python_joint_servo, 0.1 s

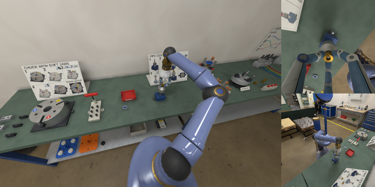R joints 53 65 96 81 -66 99 -153, 561 -81 167, 1 0 -100, -100 -8 -1, 21, tips 0 -18 146, 17 9 147, -16 10 146. Torso joints 462. Base. Head -5 47. Camera 19 143 666, 68 -6 -73, -9 -100 0
arm.servo_j([0.916, 1.132, 1.683, 1.410, -1.157, 1.736, -2.664])
arm.gripper.move(0.021)
arm.move_thumb(0.000, -0.018, 0.146)
arm.move_index(0.017, 0.009, 0.147)
arm.move_middle(-0.016, 0.010, 0.146)
torso.move(0.462)
base.move(0.000, 0.000, 0.000)
head.move(-0.093, 0.822)

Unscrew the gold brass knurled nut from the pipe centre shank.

arm.servo_j([0.917, 1.132, 1.684, 1.411, -1.157, 1.735, -2.662])
arm.gripper.move(0.027)
arm.move_thumb(0.000, -0.021, 0.146)
arm.move_index(0.019, 0.011, 0.147)
arm.move_middle(-0.019, 0.011, 0.146)
